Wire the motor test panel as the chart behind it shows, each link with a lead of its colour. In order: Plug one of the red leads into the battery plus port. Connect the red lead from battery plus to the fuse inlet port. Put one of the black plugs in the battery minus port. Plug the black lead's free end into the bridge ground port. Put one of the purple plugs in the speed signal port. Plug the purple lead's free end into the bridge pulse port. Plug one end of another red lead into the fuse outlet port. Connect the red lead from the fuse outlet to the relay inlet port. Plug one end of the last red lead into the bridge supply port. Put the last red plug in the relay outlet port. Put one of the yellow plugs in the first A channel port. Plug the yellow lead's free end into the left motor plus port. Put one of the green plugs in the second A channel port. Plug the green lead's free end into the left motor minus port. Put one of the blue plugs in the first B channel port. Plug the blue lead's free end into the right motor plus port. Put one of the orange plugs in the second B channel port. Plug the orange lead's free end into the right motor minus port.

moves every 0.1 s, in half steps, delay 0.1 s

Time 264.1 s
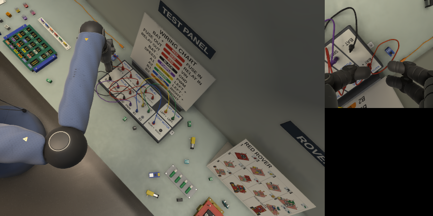C571 R475780407512597523479480596029t500474659i515525660m485525660e457674286

R500506604477454492500
R516510599479454494500
R533518592480456496500
R543526584482462497500
R538540566486470497500
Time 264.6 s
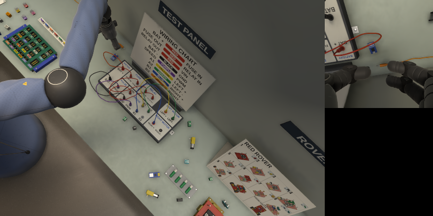C571 R478783431510599509443498582029t500474659i515525660m485525660e452670319

R526552546491478496500e470530590
R514562523496488497500e484538554
R507568507498496498500
R504570501500498498500
R499566504
